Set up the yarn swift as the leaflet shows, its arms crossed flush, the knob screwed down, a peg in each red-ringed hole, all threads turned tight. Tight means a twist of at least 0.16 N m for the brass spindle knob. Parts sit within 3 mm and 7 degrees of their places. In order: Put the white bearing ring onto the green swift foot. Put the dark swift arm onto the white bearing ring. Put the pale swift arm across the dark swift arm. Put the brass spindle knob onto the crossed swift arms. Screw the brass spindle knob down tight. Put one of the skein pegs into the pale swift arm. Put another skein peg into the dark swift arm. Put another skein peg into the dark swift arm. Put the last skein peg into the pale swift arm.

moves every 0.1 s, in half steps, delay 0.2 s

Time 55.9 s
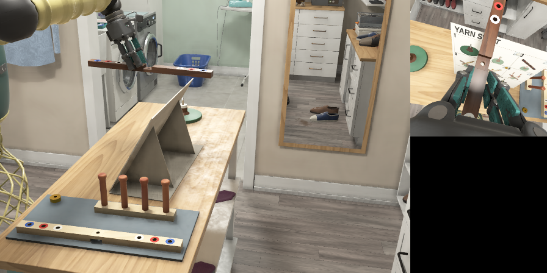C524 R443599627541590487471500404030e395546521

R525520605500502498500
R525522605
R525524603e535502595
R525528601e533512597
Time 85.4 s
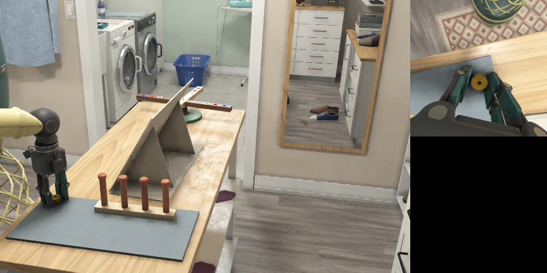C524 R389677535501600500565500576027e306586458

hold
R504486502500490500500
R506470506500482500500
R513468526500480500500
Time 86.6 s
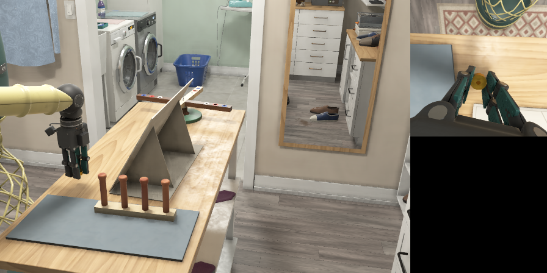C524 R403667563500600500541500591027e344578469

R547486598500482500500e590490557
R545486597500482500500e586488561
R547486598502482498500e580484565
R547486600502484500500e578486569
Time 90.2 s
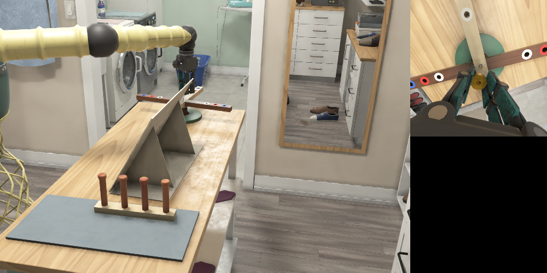C524 R481653718500600500438500579027e416582619

hold
hold
R500504500
R498506498
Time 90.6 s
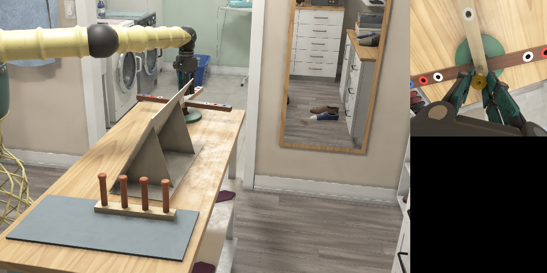C524 R481653717500600500437500577027e416582619

R494506494
R490506490
R488506488
R490508488
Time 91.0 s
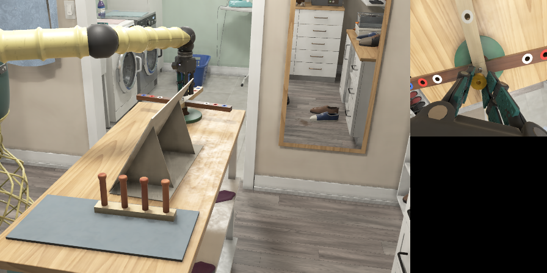C524 R479654716500600500437500577027e416581616

R494510492
R496512496
R500510498
R502510500
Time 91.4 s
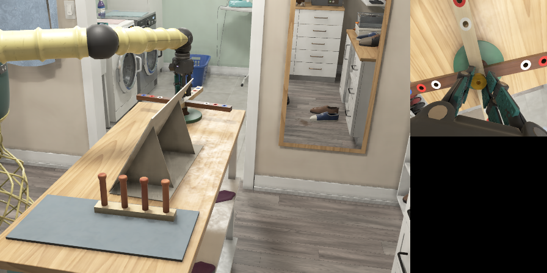C524 R477655714500600500437500577027e417582612

R502510500
R502512500
R504512500
R502512500
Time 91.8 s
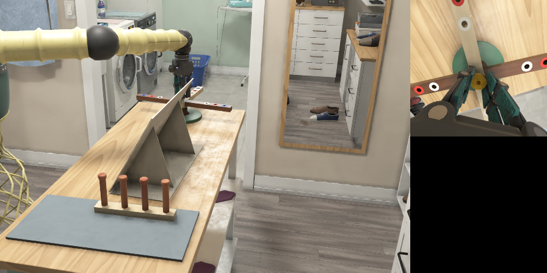C524 R477656714500600500437500577027e417582612

R502508500
R502504500
hold
hold
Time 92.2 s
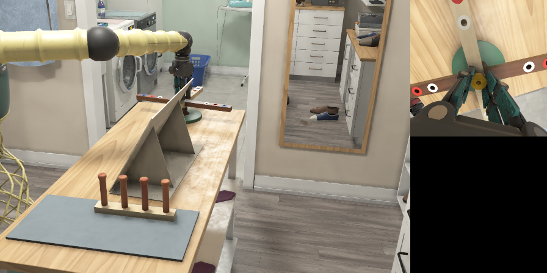C524 R477658714500600500437500577027e417583612

R502508500
R502512500500506500500
R502510500500542500500
R502510500500582502500
R502510500500600502500
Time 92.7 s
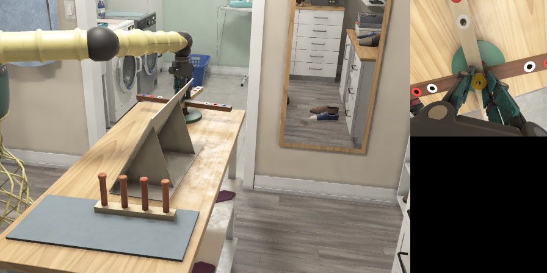C524 R477658714500600500441500581027e417583613

R502510498500602502500
R502510498500602502500
R502510498500604502500
R502510498500604500500
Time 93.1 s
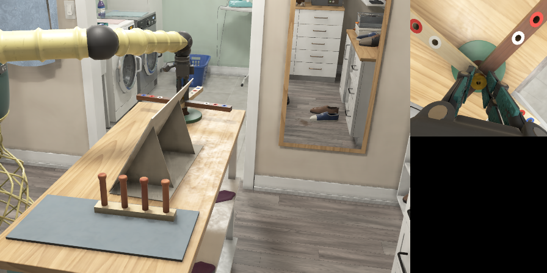C524 R477658714500600500511500599027e417582613

R502510498500602500500
R502510498500602502500
R502510498500604502500e502496494
R502510498500604500500
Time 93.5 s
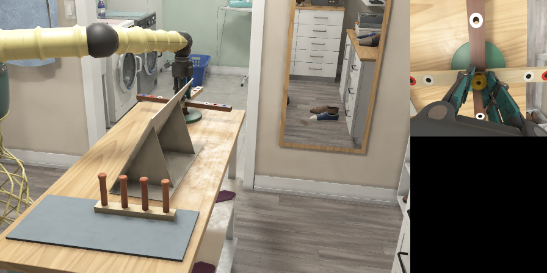C524 R477658714500600500571500571027e417580613

R502510498500602500500
R502510498500602502500
R502510498500604502500
R502510498500604500500
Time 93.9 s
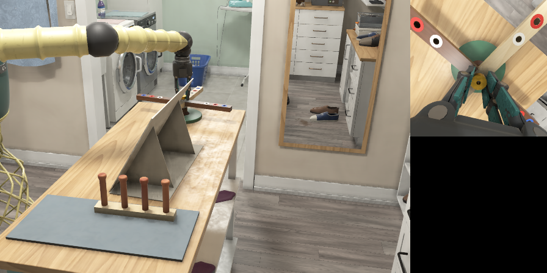C524 R477658714500600500600500501027e417580614

R502512498500602500500
R502512498500602502500
R502512498500604502500
R502512500500604502500
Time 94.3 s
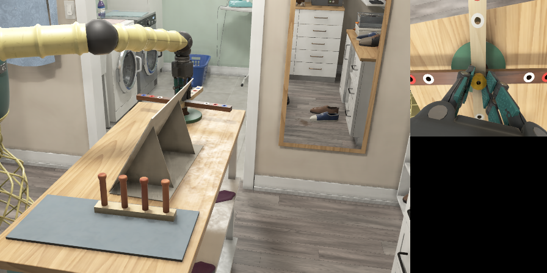C524 R477658714500600500565500424027e417577614

R502512500500602502500
R502512500500602502500
R502512498500604502500
R502512498500604500500
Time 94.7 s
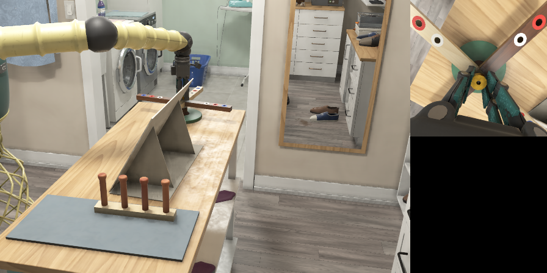C524 R477658714500600500494500400027e416575615

R502512498500602500500
R502512500500602502500
R502512500500604502500
R502512500500602500500
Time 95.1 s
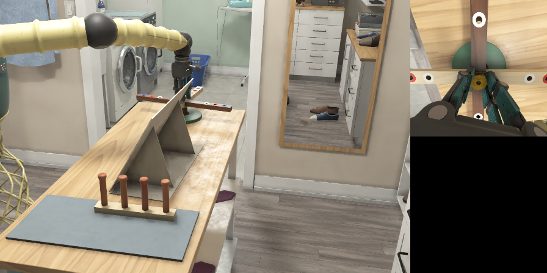C524 R477658714500600500426500433027e416572616

R502512500500572500500
R502512500500530502500
hold
R502512500500502500500
